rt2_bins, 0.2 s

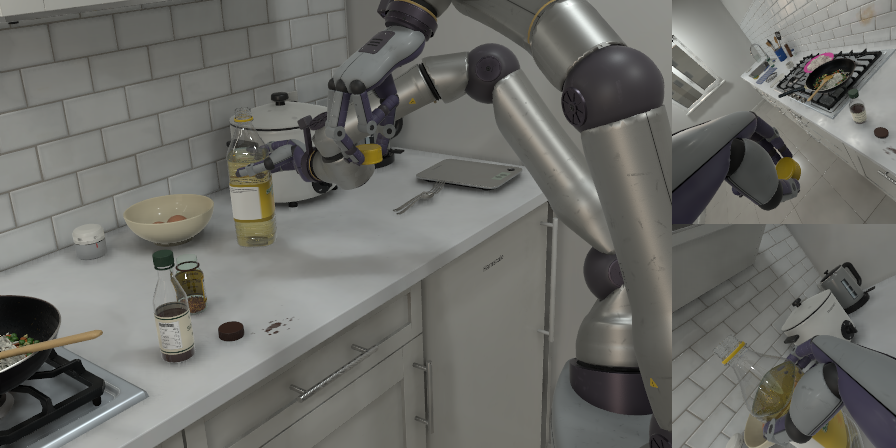R 668 -483 1093, 98 -4 -21, -4 -100 0, 70, tips 13 7 137, 26 93 138, 5 95 138, -16 96 134. L 387 -5 1247, 0 0 -100, -74 -67 0, 27, tips 17 -28 136, 24 -72 138, 6 -72 138, -11 -27 71. Camera 286 935 1505, 14 -92 -35, -99 -13 -7

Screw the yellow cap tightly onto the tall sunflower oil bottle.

0 112 156 134 128 129 131 121 129 128 128 128 128 128 128 128 128 128 128 128 128 128 128 128 128 128 224 128 128 128 128 128 128 128 128 128 128 128 128
